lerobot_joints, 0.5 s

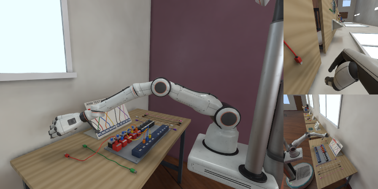R joints -22 61 58 -74 -27 14, 910 422 127, 82 9 -57, -3 99 10, 9, tips 21 45 177, 22 88 179, 9 62 105, -14 57 94, -30 55 84. Torso joints 520. Base. Camera 72 791 533, 52 -83 -19, -85 -53 2
{"j1.pos": -21.9, "j2.pos": 61.1, "j3.pos": 57.8, "j4.pos": -74.1, "j5.pos": -26.5, "j6.pos": 14.1, "grip.pos": 6, "thumb_x.pos": 21.0, "thumb_y.pos": 44.9, "thumb_z.pos": 176.7, "index_x.pos": 21.7, "index_y.pos": 88.0, "index_z.pos": 178.6, "middle_x.pos": 9.1, "middle_y.pos": 62.0, "middle_z.pos": 105.1, "ring_x.pos": -14.3, "ring_y.pos": 57.3, "ring_z.pos": 93.5, "little_x.pos": -30.1, "little_y.pos": 55.4, "little_z.pos": 84.4, "t1.pos": 520.4, "forward.pos": 0.0, "left.pos": 0.0, "turn_left.pos": 0.0}

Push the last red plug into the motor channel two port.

{"j1.pos": -23.0, "j2.pos": 58.2, "j3.pos": 69.3, "j4.pos": -52.6, "j5.pos": -28.0, "j6.pos": -6.9, "grip.pos": 6, "thumb_x.pos": 20.3, "thumb_y.pos": 44.6, "thumb_z.pos": 176.7, "index_x.pos": 21.4, "index_y.pos": 87.9, "index_z.pos": 178.6, "middle_x.pos": 9.1, "middle_y.pos": 61.8, "middle_z.pos": 105.0, "ring_x.pos": -14.5, "ring_y.pos": 58.0, "ring_z.pos": 92.8, "little_x.pos": -29.6, "little_y.pos": 55.4, "little_z.pos": 84.2, "t1.pos": 520.3, "forward.pos": -0.1, "left.pos": 0.1, "turn_left.pos": 0.0}
